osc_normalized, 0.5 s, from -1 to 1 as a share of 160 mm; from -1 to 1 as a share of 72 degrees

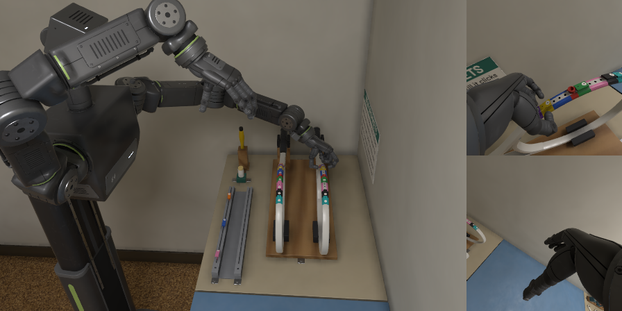R 484 -143 722, 0 0 -100, 100 0 0, 81, tips 13 -10 103, 18 89 104, 3 90 105, -11 90 102, -24 88 86. L 666 302 267, 8 -34 -94, -99 -13 -4, 17, tips 14 -18 90, 14 -59 91, 5 -36 59, -9 -35 50, -18 -34 47. Base. Camera 683 -836 1097, -23 80 -56, 97 22 -8

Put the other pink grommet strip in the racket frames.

[0.000, 0.000, 0.000, 0.000, 0.000, 0.000, -1.00, 0.000, 0.000, 0.000, 0.000, 0.000, 0.000, 0.000, 0.000, 0.000, 0.000, 0.000, 0.000, 0.000, 0.000, 0.000, -0.016, -0.002, 0.088, 0.000, 0.000, 0.000, 0.61, 0.002, -0.006, 0.004, 0.000, 0.000, 0.000, 0.000, 0.000, 0.008, 0.001, 0.000, 0.015, 0.004, 0.007, 0.010, 0.000, 0.000, 0.000]
